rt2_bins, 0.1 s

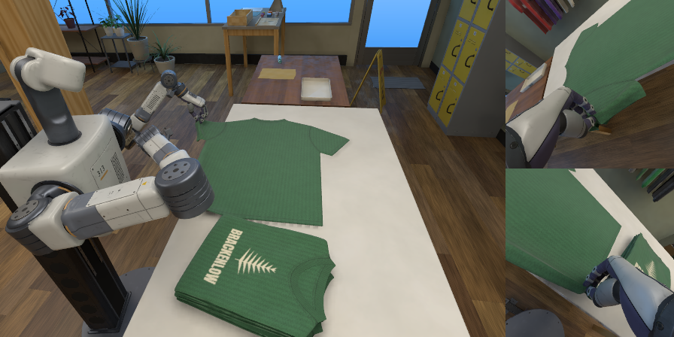R 326 62 62, -15 1 -99, 98 -9 -15, 0, tips 10 47 121, 21 54 124, 4 60 125, -12 53 122, -28 55 109. L 296 571 64, -1 0 -100, -100 0 1, 0, tips 16 -47 122, 22 -58 126, 3 -54 124, -12 -51 122, -28 -53 109. Base. Camera 536 -683 711, 0 80 -60, 100 -3 -3

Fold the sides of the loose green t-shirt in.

0 124 128 128 130 129 130 255 128 128 128 128 128 128 128 128 128 128 128 128 128 128 128 125 129 128 129 126 128 255 128 128 128 128 128 128 128 128 128 128 128 128 128 128 128 128 128 128
